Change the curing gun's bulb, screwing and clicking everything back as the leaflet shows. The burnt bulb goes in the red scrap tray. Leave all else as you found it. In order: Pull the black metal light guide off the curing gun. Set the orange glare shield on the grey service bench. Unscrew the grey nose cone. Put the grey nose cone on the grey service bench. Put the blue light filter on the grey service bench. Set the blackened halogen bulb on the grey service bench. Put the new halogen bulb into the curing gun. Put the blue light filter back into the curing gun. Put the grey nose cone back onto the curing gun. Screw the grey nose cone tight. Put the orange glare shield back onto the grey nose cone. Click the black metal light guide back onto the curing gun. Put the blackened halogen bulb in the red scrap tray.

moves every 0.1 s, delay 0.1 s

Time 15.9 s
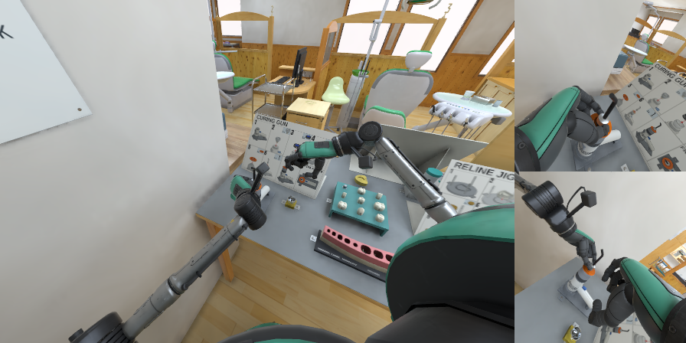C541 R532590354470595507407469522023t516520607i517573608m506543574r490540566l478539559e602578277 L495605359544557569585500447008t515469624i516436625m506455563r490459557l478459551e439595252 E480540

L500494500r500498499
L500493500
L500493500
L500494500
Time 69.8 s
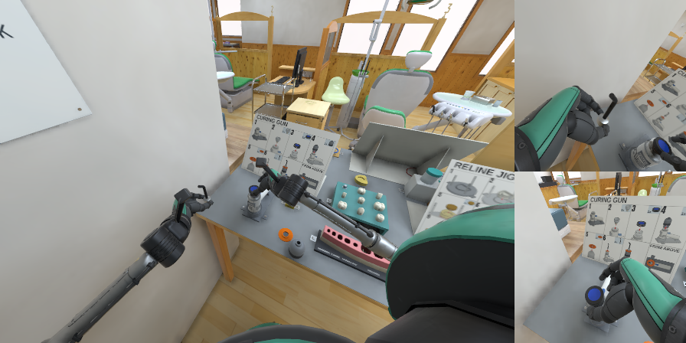C541 R499612360440576524538501593037t515511625i515583625m506543574r490540566l479539560e587592276 L457607339550557565579500439009t515470624i515435625m507455565r490458558l478459553e404592225 E480540

R497505502
R497504502
R498503501
R498502500
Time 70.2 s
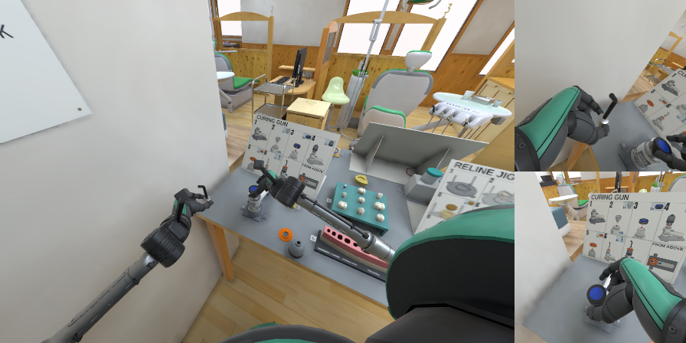C541 R498614361440576524538501593037t515511625i515583625m506543575r490540566l479539560e586593276 L457607339550557565579500439009t515470624i515435625m507455565r490458558l478459553e404592225 E480540

hold
hold
Rt500502500i500497500
Rt500504500i500495500
hold
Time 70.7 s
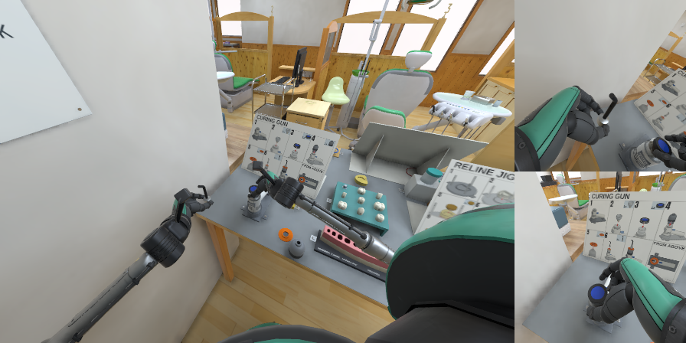C541 R497615361440576524538501593036t515511625i515582625m506543575r490540566l479539560e585593276 L457607339550557565579500439009t515470624i515435625m507455565r490458558l478459553e404592225 E480540

Rt500504500i500495500
Rt500504500i500495500
Ri500495500
Rt500504500i500495500
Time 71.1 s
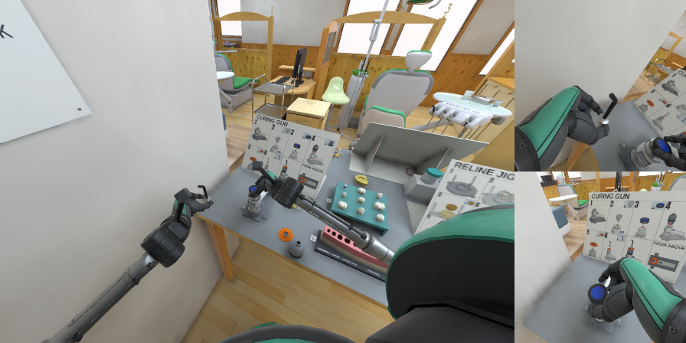C541 R497615361440576524538501593028t515516625i515575625m506543575r490540566l479539560e585593276 L457607339550557565579500439009t515470624i515435625m507455565r490458558l478459553e404592225 E480540

Rt500504500i500495500
Rt500505500i500495500
Rt500501500i500499500
Rt500505499i500495499m500500499r500500499l500500499
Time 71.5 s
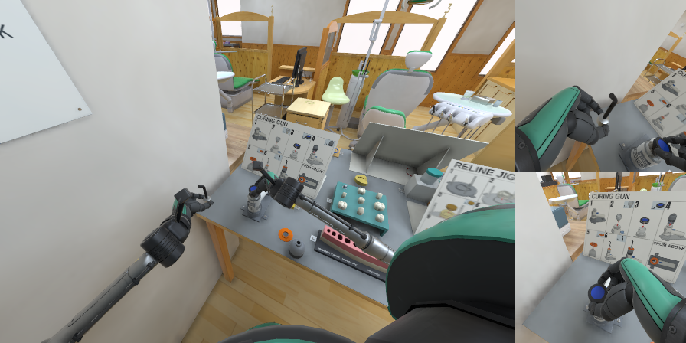C541 R497615361440576524538501593024t515519625i515572626m506543574r490540566l479539560e585593276 L457607339550557565579500439009t515470624i515435625m507455565r490458558l478459553e404592225 E480540

Rt501509498i501491498m500500497r500500497l500500497
Rt501512497i501488497l501500497
Rm500500497r500500497
Rt500512498i501488498m500500497r500500497l501501497
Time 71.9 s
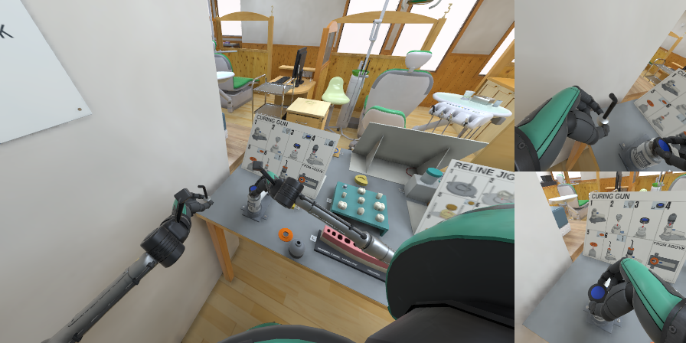C541 R497615361440576524538501593022t515520624i515571625m506543572r490540564l479539558e585593276 L457607339550557565579500439009t515470624i515435625m507455565r490458558l478459553e404592225 E480540

Rm500500497
Rm500500497r500500497
Ri502488497m500500497r500500497l500500498
R500498500
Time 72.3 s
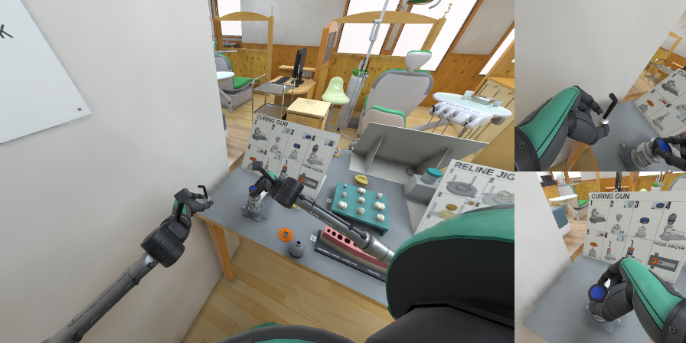C541 R497615361440576524538501593022t515520624i515570626m507543568r491540561l479540555e585593276 L457607339550557565579500439009t515470624i515435625m507455565r490458558l478459553e404592225 E480540

R501496500m500500497r500501497l500500498
R502492499
R505488497500501500500m500500497l500501498
R512487494
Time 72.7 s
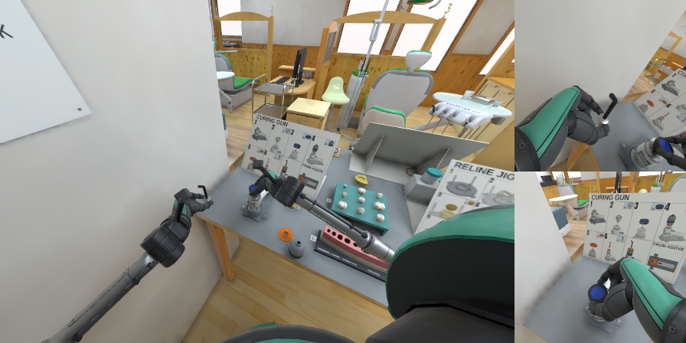C541 R498612361440576524538501593022t515520624i515570625m507543565r491541558l479540553e586592277 L457607339550557565579500439009t515470624i515435625m507455565r490458558l478459553e404592225 E480540

R518490491500502499500m500501498r499501499e518490494
R524501487500502500500
R527514486500502500500
R525531487500502500500t501513498m500501500r500501499l500501499
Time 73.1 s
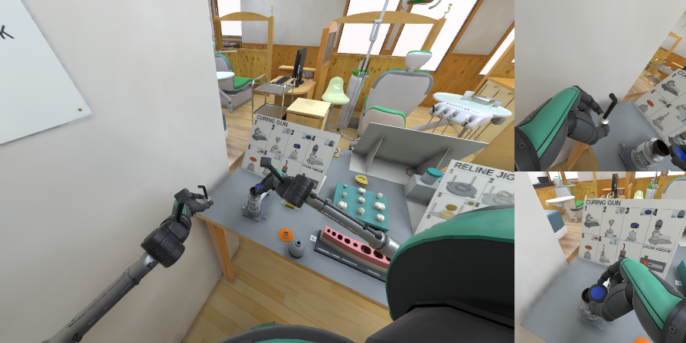C541 R504610357441576526540500592022t515520624i515570625m507544563r490541557l479541552e592589274 L457607339550557565579500439009t515470624i515435625m507455565r490458558l478459553e404592225 E480540

R521541489500502500500
R518550491500502500500e506502476
R516553492500503500500e501505478
R515551493
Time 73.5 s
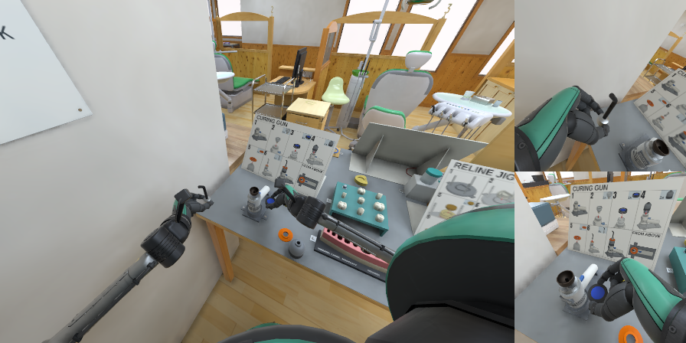C541 R515629352442576528543500590023t515520624i515570625m507545563r490542556l478542551e598589261 L457607339550557565579500439009t515470624i515435625m507455565r490458558l478459553e404592225 E480540

R513545493500502500500
R510536494
R507526496
R504515498500501500500
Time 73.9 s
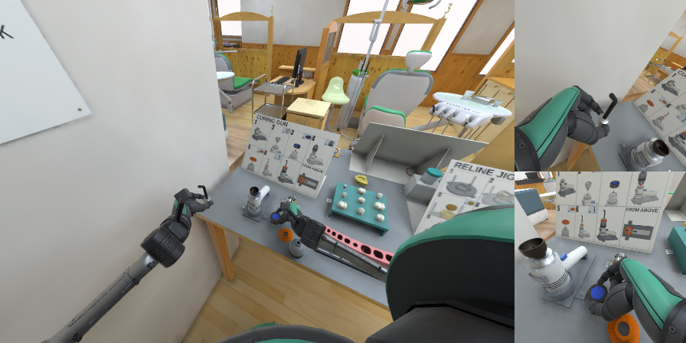C541 R520646350442576529545500589023t515520624i515570625m507545563r490542556l478542551e596592255 L457607339550557565579500439009t515470624i515435625m507455565r490458558l478459553e404592225 E480540

R501507500t501509498i501492498r500501500
Rt500503500i500497500
Rt500499500i500501500r500499500
Ri500501500r500499500
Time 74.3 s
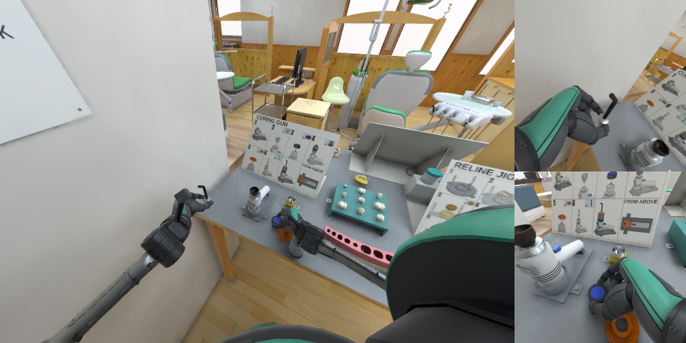C541 R520649350442576529546501589023t515520624i515571625m507545563r490543556l478542551e595592254 L457607339550557565579500439009t515470624i515435625m507455565r490458558l478459553e404592225 E480540

Rt499498500i500501500
Rt499497500i500502500
Rt499495500i500504500
Rt499495500
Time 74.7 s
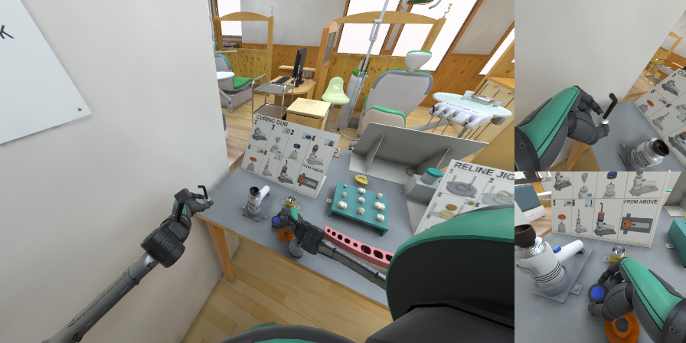C541 R520649350442576529546501589027t515517624i515574625m507545563r490542556l478542551e595592254 L457607339550557565579500439009t515470624i515435625m507455565r490458558l478459553e404592225 E480540

Rt499495500i500502500
hold
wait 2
R499496500t500496500i500503500m500499503r500499502l500499501
R499492500t500495500i500505500m500499507r500499504l501498505
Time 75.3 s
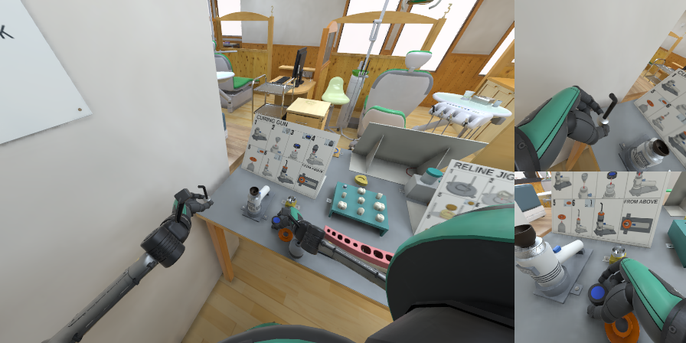C541 R520649350442576529546501589032t515513624i515576625m507545563r490542556l478542551e595592254 L457607339550557565579500439009t515470624i515435625m507455565r490458558l478459553e404592225 E480540

R497482502501499500500t500498500m500498507l500499504e507494507
R494471503t500501500m500499507r500499506l501498504e510491511
R492460504500498500500t500503500m500500505l500499505
R490452504500497501500r500500504
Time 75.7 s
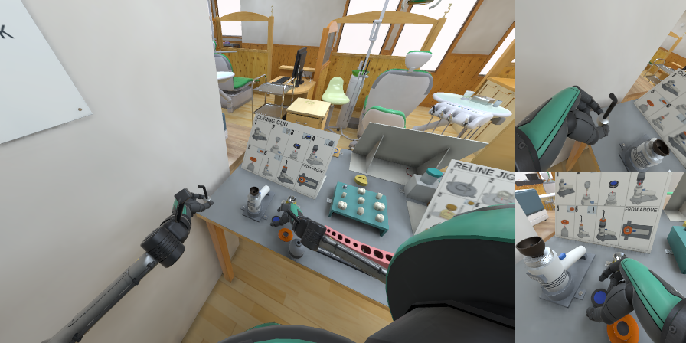C541 R519642350442576529545500589037t515510624i515581625m507543570r490540560l478540555e597590257 L457607339550557565579500439009t515470624i515435625m507455565r490458558l478459553e404592225 E480540

R489447505r500500503
R488447506501497501500e506489522
R485452508m500500501
R482460510500497500500
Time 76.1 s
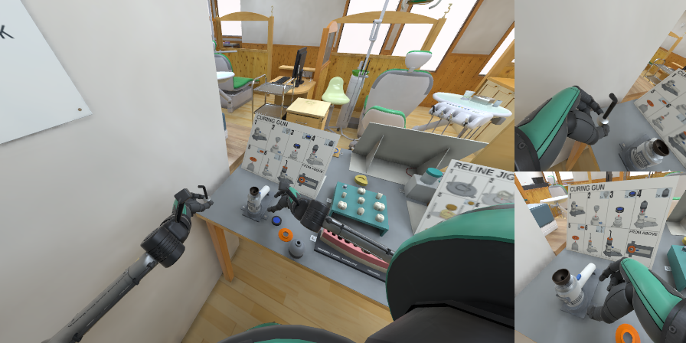C541 R514619353440575528542500591035t515512625i515581625m507544574r490540565l478539559e600585266 L457607339550557565579500439009t515470624i515435625m507455565r490458558l478459553e404592225 E480540

R479471511500497501500
R479481510
R483490509501498501500
R488496506
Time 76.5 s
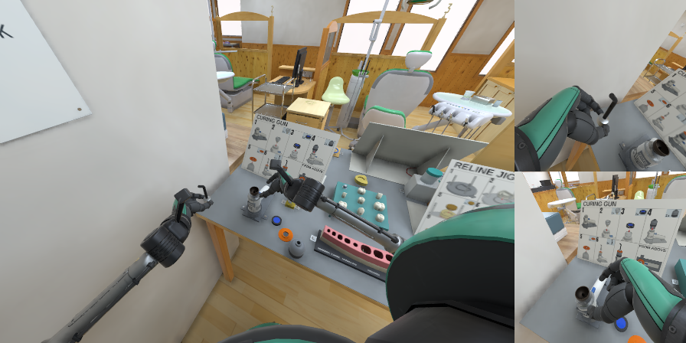C541 R506608356439575526539500592035t515512625i515581625m507544574r490540565l478539559e596587272 L457607339550557565579500439009t515470624i515435625m507455565r490458558l478459553e404592225 E480540

R494499504
R498500501
hold
hold
